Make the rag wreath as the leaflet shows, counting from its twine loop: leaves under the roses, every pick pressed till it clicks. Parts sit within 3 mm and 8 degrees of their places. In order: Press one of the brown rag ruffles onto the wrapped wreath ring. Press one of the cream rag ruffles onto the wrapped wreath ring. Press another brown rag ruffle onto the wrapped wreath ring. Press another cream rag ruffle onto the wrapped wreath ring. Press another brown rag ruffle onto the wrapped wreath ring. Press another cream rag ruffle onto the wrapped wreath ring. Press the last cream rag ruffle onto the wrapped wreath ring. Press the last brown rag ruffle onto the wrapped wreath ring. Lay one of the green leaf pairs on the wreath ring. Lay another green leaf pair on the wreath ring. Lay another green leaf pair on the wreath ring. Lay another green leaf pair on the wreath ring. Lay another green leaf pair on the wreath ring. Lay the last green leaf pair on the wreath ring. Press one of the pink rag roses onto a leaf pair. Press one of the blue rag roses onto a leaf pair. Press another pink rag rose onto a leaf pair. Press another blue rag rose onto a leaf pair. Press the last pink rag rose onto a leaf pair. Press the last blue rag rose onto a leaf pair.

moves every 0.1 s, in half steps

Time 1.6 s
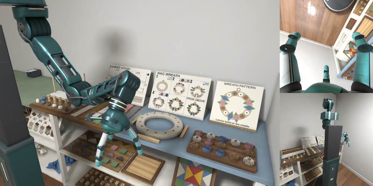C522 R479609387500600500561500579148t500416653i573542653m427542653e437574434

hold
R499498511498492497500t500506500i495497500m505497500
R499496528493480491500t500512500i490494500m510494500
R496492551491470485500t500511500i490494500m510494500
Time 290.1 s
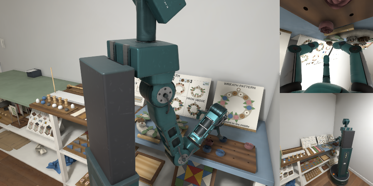C522 R586642488467560573408462490048t500466652i527516651m473516651e541642422

hold
Ri502501501
hold
R500492500e501492502
R500480500e501480502
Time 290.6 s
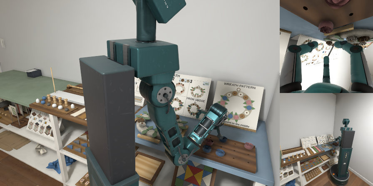C522 R586642488467560573408462490053t500465653i530517653m470517652e542641422

R500466500e501466502
R498456501e504458502
R498448501e505456504
R500454500e504458502
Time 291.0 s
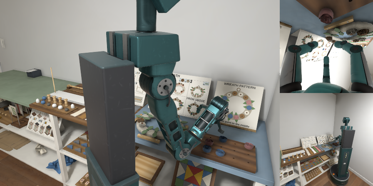C522 R586632488467560573408462490053t500465653i530517653m470517652e542633423

R500460500e501460502
R500462500e500460500
R500460500e500458500
R500458500e501458502
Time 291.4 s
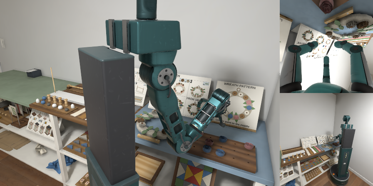C522 R586623488467560573408462490053t500465653i530517653m470517652e543624423

R500460500e500460500
R500460500e500460500
R500462500e500460500
R500462500e500460500
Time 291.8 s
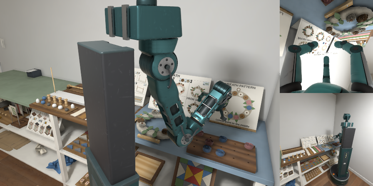C522 R586615488467560573408462490053t500465653i530517653m470517652e543616423

R500468500e496462498
R500480500e493468498
hold
hold
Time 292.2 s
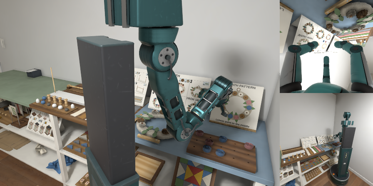C522 R586610488467560573408462490053t500465653i530517653m470517652e541610422

hold
hold
R500498500
R500502500497500500500
R500512500489504499500
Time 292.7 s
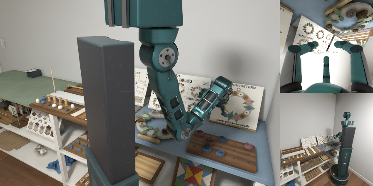C522 R586610488467561573408462490053t500465653i530517653m470517652e542610422

R500524500479506499500
R498536501470510498500
R500542503465512497500
R500544503465512497500
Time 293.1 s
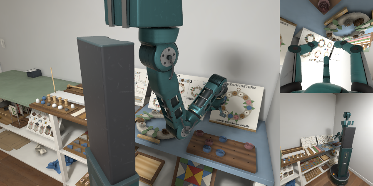C522 R586618487473575561407463504053t500465653i530517653m470517652e541609426

R501544502464514495500
R500544500462516494500
R498544501464516493500
R500546503467516493500
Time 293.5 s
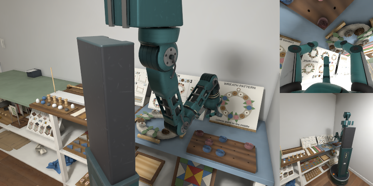C522 R586628487481589541408470524053t500465653i530517653m470517652e540608432

R500546503465516491500
R500546503465516491500
R501546502467516490500
R500546500467516487500
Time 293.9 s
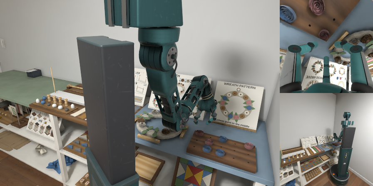C522 R587637487490597522410481539053t500465653i530517653m470517652e538607437

R498542501470516488500
R500534503476514488500
R500524503484510492500
R500512500492504496500
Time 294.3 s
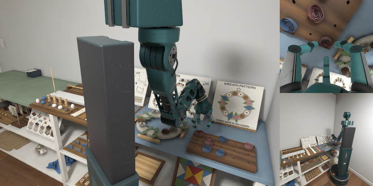C522 R587646487500600501414499552053t500465653i530517653m470517652e536606442

hold
hold
hold
hold
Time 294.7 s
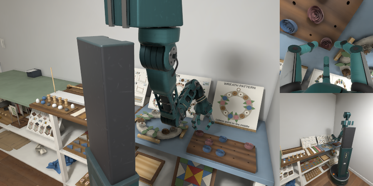C522 R587647487500600500414500552053t500465653i530517653m470517652e536606442

R500518500
R500536500498502501500
R500542497
R502536499
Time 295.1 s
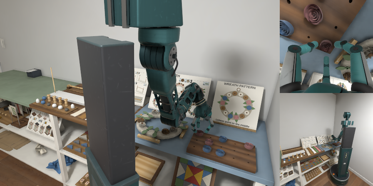C522 R587653486500600499415500553053t500465653i530517653m470517652e536606442

R500524500
hold
hold
hold
Rt500506500i495497500m504497500
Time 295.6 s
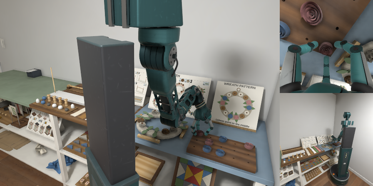C522 R587656486500600499415500553053t500465653i530517653m470517652e536606441

R500502500t500511500m509495500
Rt500505500
R500502500t500505500i495497500m504498500
Rt500507498i491495497m507496497
R499498498t500520491i476486488m523487488
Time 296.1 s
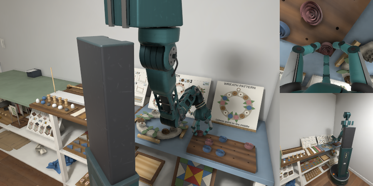C522 R587656486500600499415500553040t500472653i525514653m475514653e536606441

R499484498t500530484i464479476m535480476
R500466500500498500500t500525488i470483482m530483482
R501448502500490500500t500523489i473484484m527484484
R501440502500482500500
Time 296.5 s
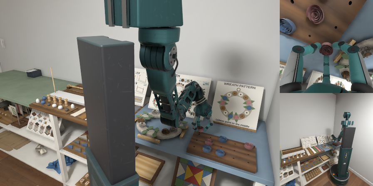C522 R587648486500600500412500548038t500473652i524514652m476514652e536606442

R498450504500474500500i472484484
R493464508500468500500
R485476519501464502500
R476484531501464502500
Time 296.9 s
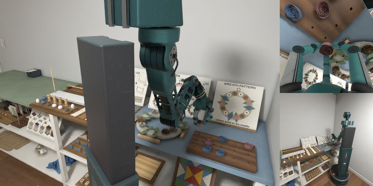C522 R585640489499600500403499526038t500473652i524514652m476514652e535606442

R464492545500464500500
R456496554500466500500
R451500561500466500500
R451502561502468499500
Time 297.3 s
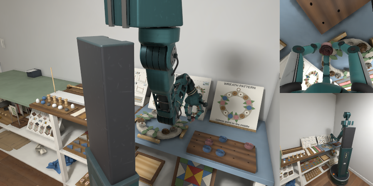C522 R575640501500600499400500500038t500473652i524514652m476514652e532606445

R453504560501466502500
R456504554501464502500
R459504552503466500500t500525488i470483482m529483483
R459504552503468500500t500524489i471483483m528483484
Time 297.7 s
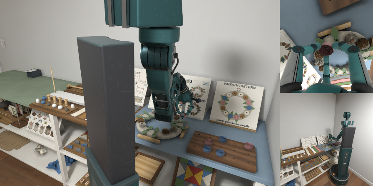C522 R566641513500600500403500475038t500473652i524514652m476514652e529604449

R465504543500472500500t500523489i472484484m527484485
R473504531500478500500
R488500517
R496498505501496502500
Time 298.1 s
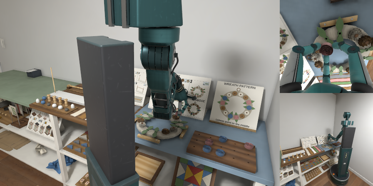C522 R561641519500600500407500462038t500473652i524514652m476514652e527603452

hold
hold
hold
hold
R505512496
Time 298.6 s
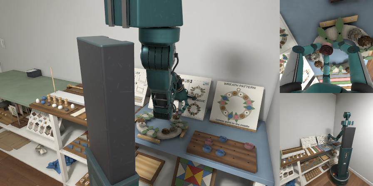C522 R561641519499600500408499462038t500473652i524514652m476514652e527603452

R508522494502500499500
R510528490500500497500
R509530493
R506530495
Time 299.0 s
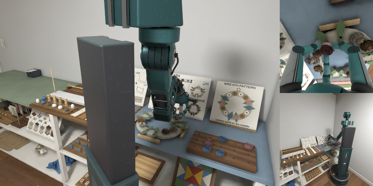C522 R563647518500600500408500462038t500473652i524514652m476514652e527604450

R502526499
R498522501
R498520501
R499514498
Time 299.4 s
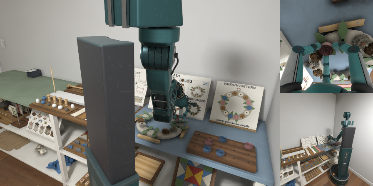C522 R563652518500600500408500462038t500473652i524514652m476514652e527605449

hold
hold
R500510500
R500520500
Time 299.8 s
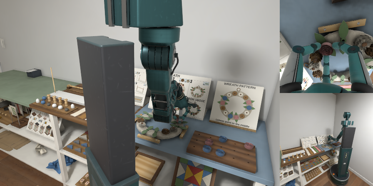C522 R563653518500600500408500462038t500473652i524514652m476514652e527605448

R500522500
R499526498t500526487i469482480m531481481
R500530500t500529485i466480477m534479478
R502530499t500532483i463478474m537478474
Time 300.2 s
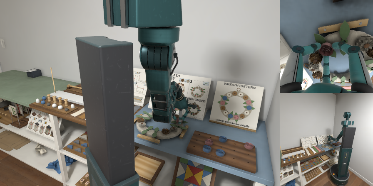C522 R563654518501600501408502462038t500474652i524514651m476514651e527605449

Rt500531483
hold
R500518497
R500506497
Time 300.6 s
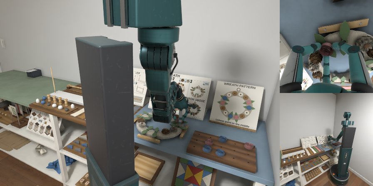C522 R563654518501600501408502462038t500474652i524514651m476514651e527605448

R502494499
R499484498
R499482498
hold
